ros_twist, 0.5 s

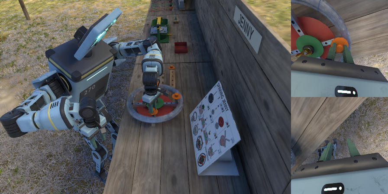R 476 -329 1046, 0 -1 -100, 0 -100 1, 46. L 543 19 1005, 0 -1 -100, 2 -100 1, 22. Base. Camera 1085 -701 1811, -49 61 -62, 81 58 -8

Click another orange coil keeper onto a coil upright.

right_twist: {linear: {x: 0.000, y: 0.000, z: 0.000}, angular: {x: 0.00, y: 0.00, z: 0.00}}
right_gripper: {position: 0.046}
left_twist: {linear: {x: -0.001, y: 0.000, z: -0.016}, angular: {x: 0.00, y: 0.00, z: 0.00}}
left_gripper: {position: 0.000}
cmd_vel: {linear: {x: 0.000, y: 0.000}, angular: {z: 0.000}}
